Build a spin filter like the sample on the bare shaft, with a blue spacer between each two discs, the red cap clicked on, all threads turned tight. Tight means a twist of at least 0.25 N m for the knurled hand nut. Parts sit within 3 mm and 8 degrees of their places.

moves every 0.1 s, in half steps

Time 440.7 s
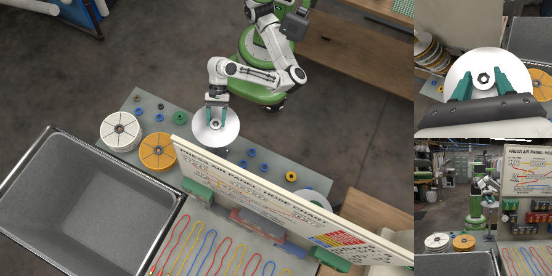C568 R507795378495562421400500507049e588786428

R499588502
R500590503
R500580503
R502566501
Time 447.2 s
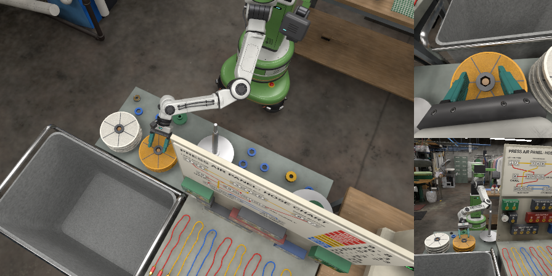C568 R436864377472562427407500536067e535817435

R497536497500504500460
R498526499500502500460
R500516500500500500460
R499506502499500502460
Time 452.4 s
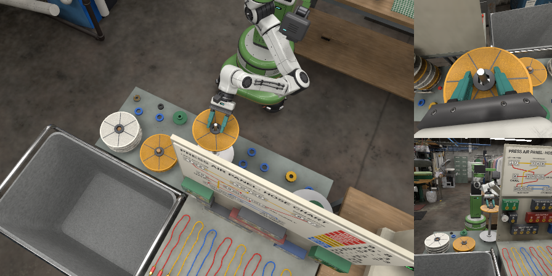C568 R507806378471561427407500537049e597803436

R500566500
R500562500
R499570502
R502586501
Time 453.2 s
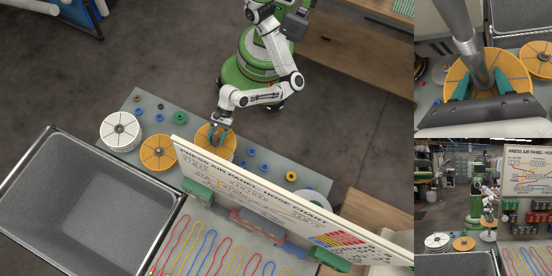C568 R507843378471561427407500537049e599826449

R500606503
R502606501
R500602503e493546541
R500588500e489540535
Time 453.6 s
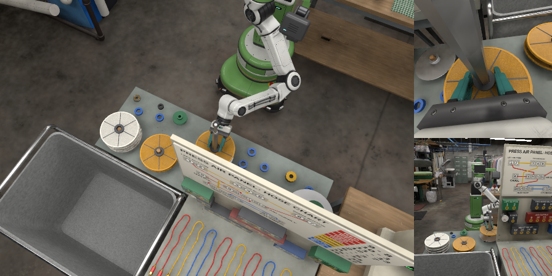C568 R507865378471562427407500537049e599836457

R502572501
R502546501
R500524503
hold
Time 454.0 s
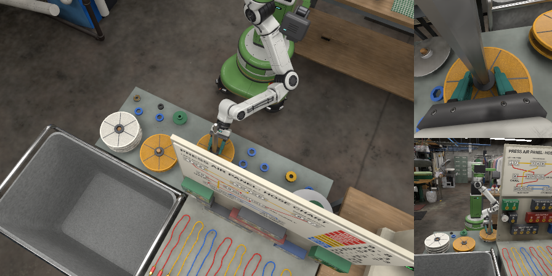C568 R507874378471561427407500537049e598840461

hold
R500500500500500500513
hold
hold
hold
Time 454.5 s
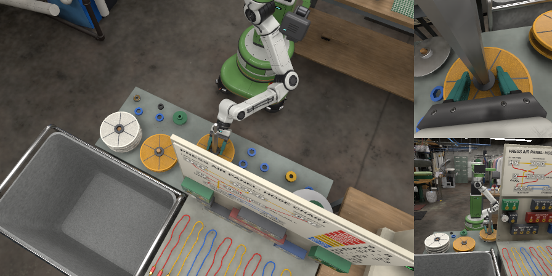C568 R507874378471561427407500537062e598840461

hold
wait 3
R502494507
R507488516
R520476532500498500500
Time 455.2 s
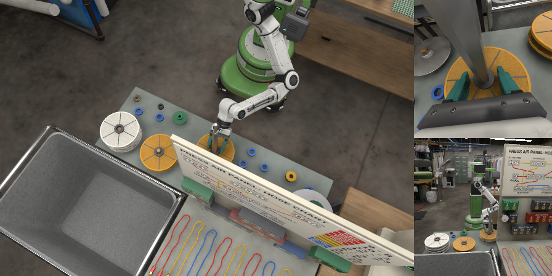C568 R508873380471561427407500537062e599840462

R534470543500496500500
R559470545500492500500
R581478540501486498500e550504556
R599490524501482498500e550504562
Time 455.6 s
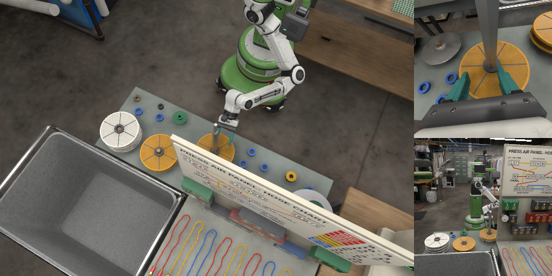C568 R519867388475561425405500531062e608841471

R609502506500478500500
R613512491500478500500
R609522483500478500500e538492549
R601534477500478500500e522502543
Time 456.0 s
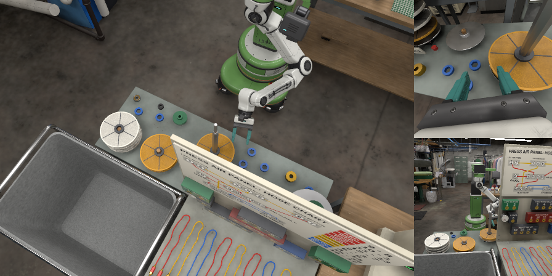C568 R542869388487561422401500516062e617840482

R587540475500478500500e509508533
R560534479501484498500e499508520
R534526486501488498500e495508509
R515514494500494500500e496506505
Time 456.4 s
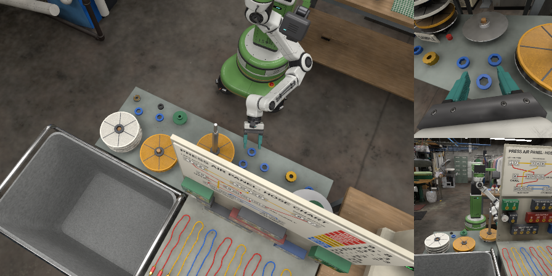C568 R555876383497562421400500504062e618841487

hold
hold
hold
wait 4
R501506498500498500500
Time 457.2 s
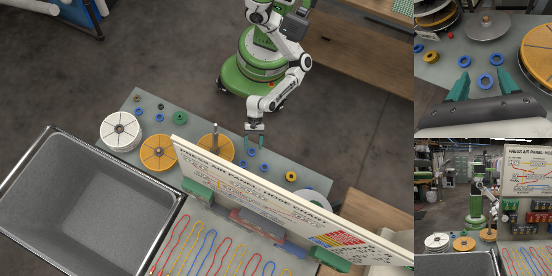C568 R556877383497561421400500503062e618841488

R501516496500496500500
R501530493500492500500
R500540490500490500500
R501542493500492500500
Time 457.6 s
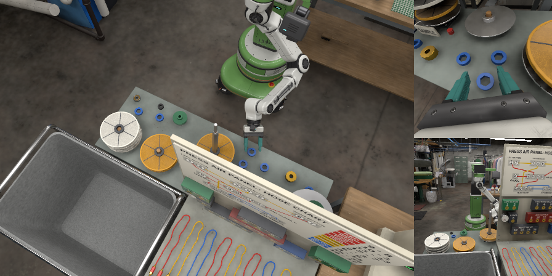C568 R556883381501562421400500498062e615844488

R501536496500496500460
R498526499500498500460
R500516500500498500460e489510507
R500506500500500500500
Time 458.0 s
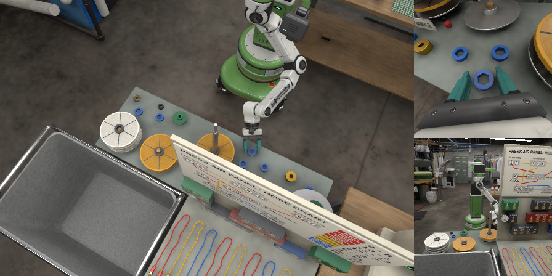C568 R556889381503562421400500496052e612847488

R500502500500500500460
R500500500500500500460
R500500500500500500490
R500500500500500500490
R500500500500500500490
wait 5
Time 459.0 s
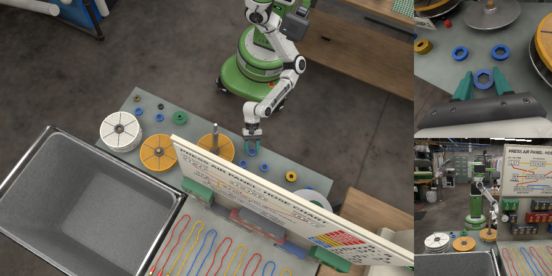C568 R556889381503561421400500496044e612847489

R499488502
R497472500500502500500
R493444499500506500500
R486420499500508500500e520474478
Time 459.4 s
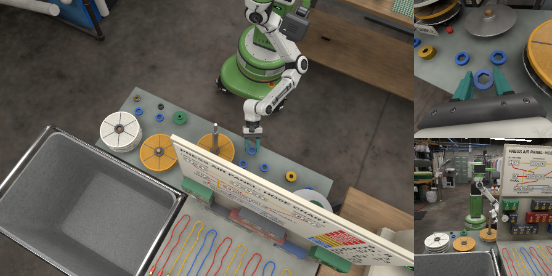C568 R555881381501562421400500499044e614845487

R479404501500510500500e518470471
R473396499500512500500e517466463
R468394498500514500500e515462453
R464394499500514500500
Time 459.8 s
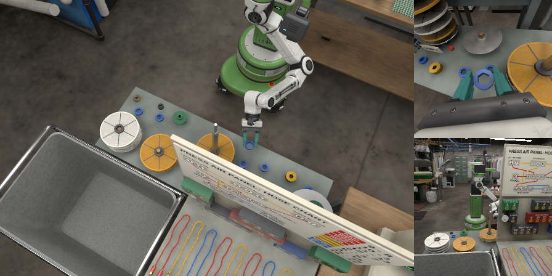C568 R549859381494562422400500507044e618838479

R464394499500512500500
R464394499500512500500
R463396498500512500500e498450442
R462396500500512500500
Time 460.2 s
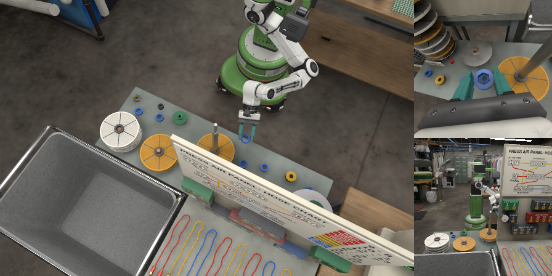C568 R542837381487562423401500516044e619827467

R460396498499512502500
R461396497497512500500
R460396498498512499500
R460398498500512500500
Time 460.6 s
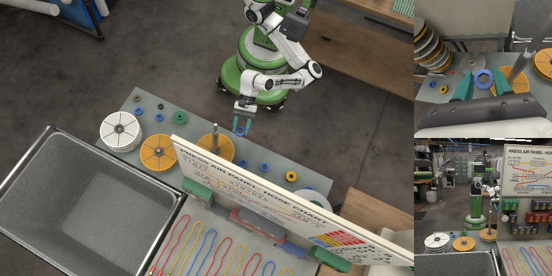C568 R533815381481562424403500525044e617813454

R457398499500514500500
R453400498500514500500
R444406496500514500500
R435416494499514502500
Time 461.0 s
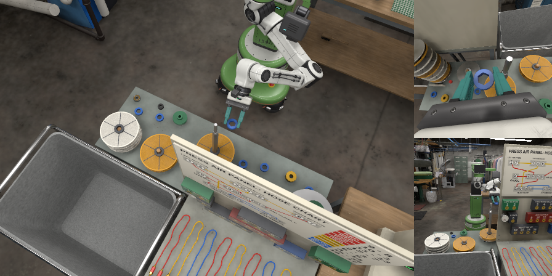C568 R522795380473562426406500534044e611798442

R427440492499516502500
R422466491500516500500
R437488492500512500500
R457500496
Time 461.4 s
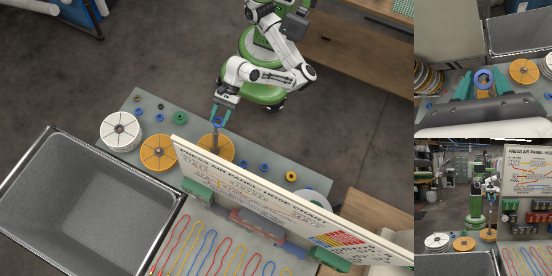C568 R508789378466562429410500543044e601791434

R480504496499502502500
R493502499
hold
hold
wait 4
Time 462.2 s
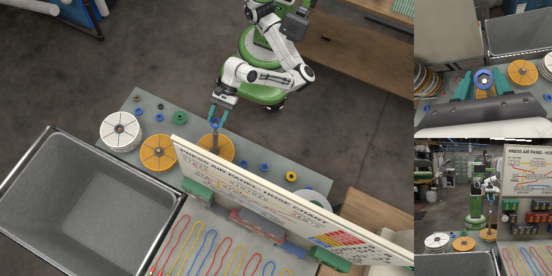C568 R507789378465561429410500544044e599791434

R500510500
R500526500
R500554500
R500578500
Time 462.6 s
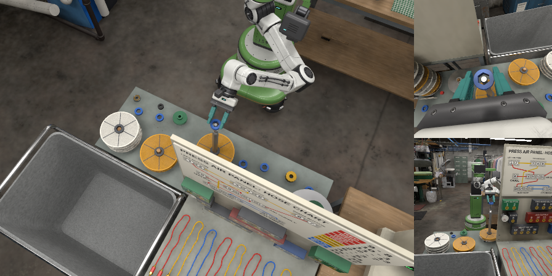C568 R507795378466562429410500544044e600795435

R500590500500502500500
R500588500
R502576501
R500564503
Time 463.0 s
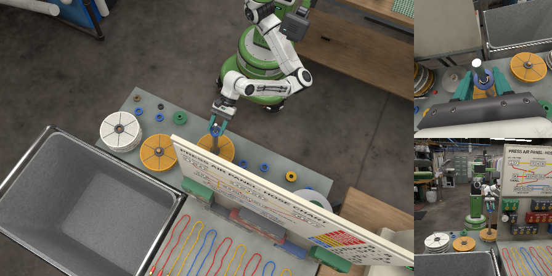C568 R507813378465562429410500544044e602807440

R500568500
R500584500e500556528
R500598500e499566536
R500606503
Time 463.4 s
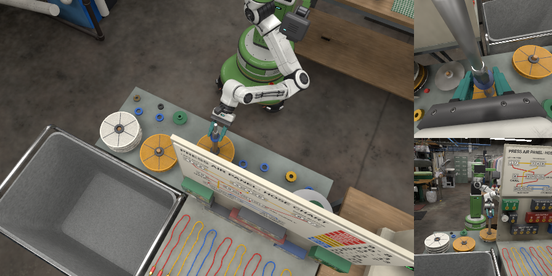C568 R507830378465562429410500544044e602819446

R502610501
R500610500
R500610500
R500608503
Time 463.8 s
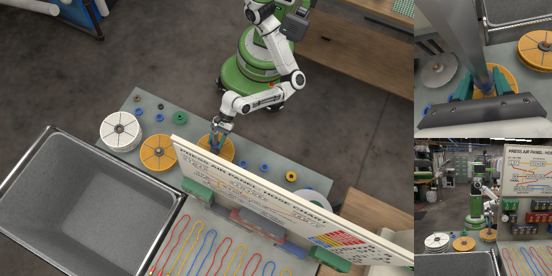C568 R507854378465562429410500544044e602830454

R502594501e491544536
R499576502
R500548500
R502524501
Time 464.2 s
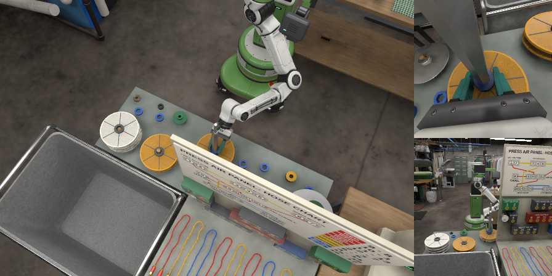C568 R507870378465561429410500544044e600838460

R502508501
hold
R500500500
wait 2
R500500500500500500513
hold
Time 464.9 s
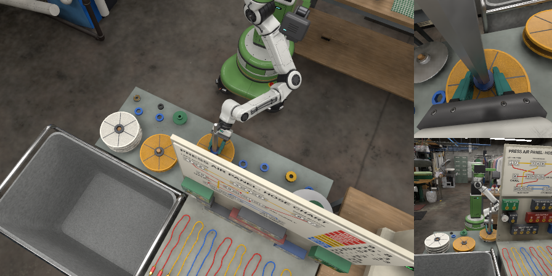C568 R507871378465561429410500544044e600838460

hold
hold
hold
hold
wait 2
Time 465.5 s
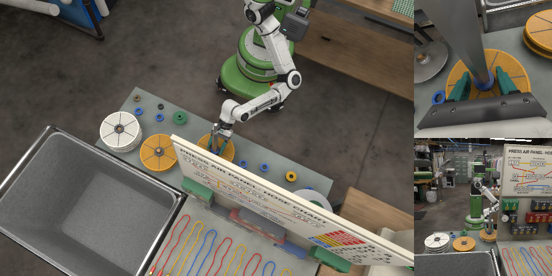C568 R507872378465562429410500544057e600838460

R504494508
R506486518
R511472534
R511462553
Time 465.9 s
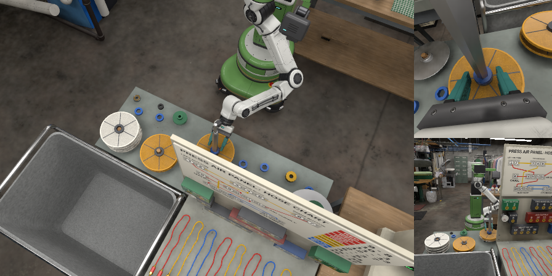C568 R508868383465561429410500544057e603838462

R491456568
R465458572500500500510e485516506
R434464562500502500500e454520486
R412470545e431518467
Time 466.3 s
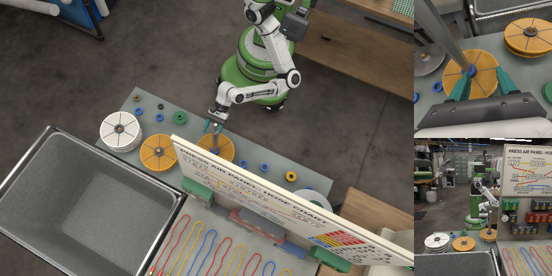C568 R499859397464561430411500545059e601840463

R397476532501504498500e413510455
R391478523e404504450
R389480516500504500500e401498451
R387482512e400492455
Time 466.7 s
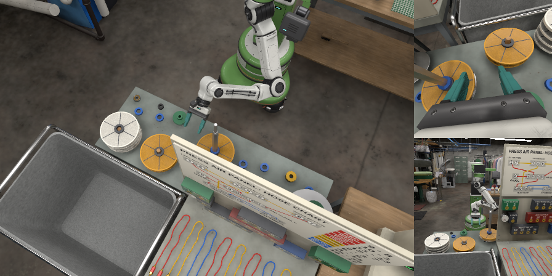C568 R476855401463562431412500547067e581841453

R389482510497504500500
R389482510
R387482509500502500500
R387482509500504500500
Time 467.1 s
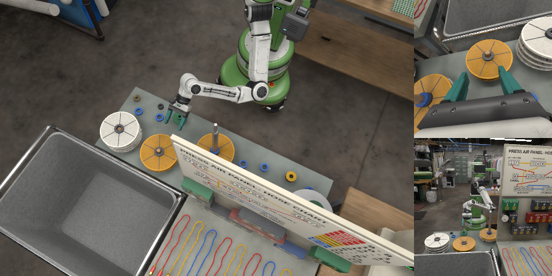C568 R452852403462562431413500549067e559837445

R388482507
R390482506499504502500
R388484507
R388484507499504502500
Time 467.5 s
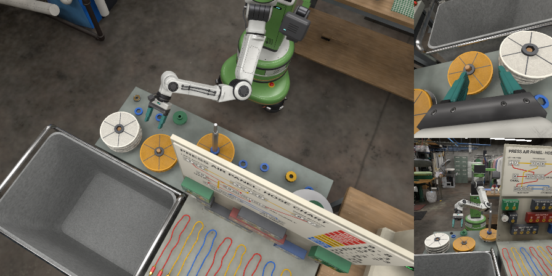C568 R429848405460562432414500551067e537829441

R387486506
R388486505500504500500
R388490505500504500500
R391496501499504502500
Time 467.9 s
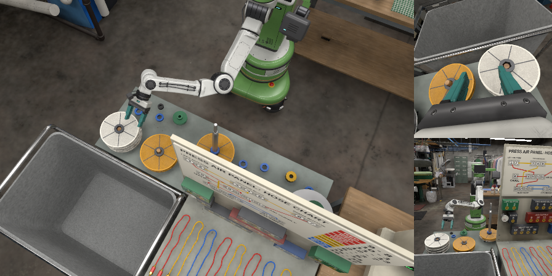C568 R405846406459562433415501553067e515819444

R395508500499504502500
R407516497499504502500
R433520494
R461518491500504500500
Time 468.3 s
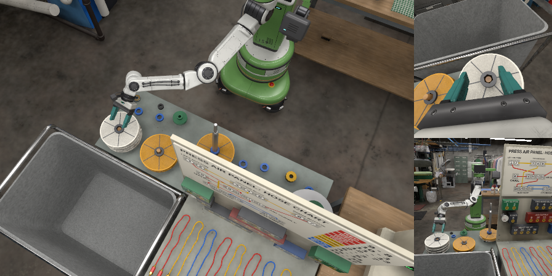C568 R387850406458562434416500554067e497810453

R485510493
R497502495
hold
hold
hold
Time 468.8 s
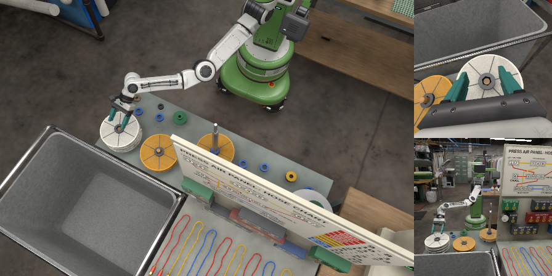C568 R386851405457562434417500555067e495808455

hold
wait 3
R498506499
R497514497
R493528497
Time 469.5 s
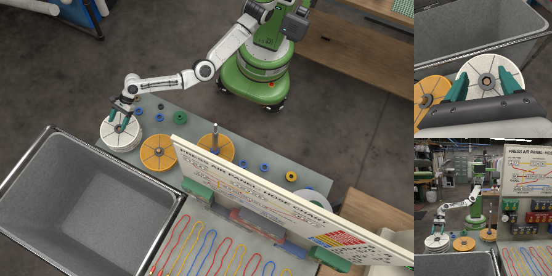C568 R386853405457562434417500555067e494808456

R491538495
R494542495
R497536497500500503460
R498526499500500503460
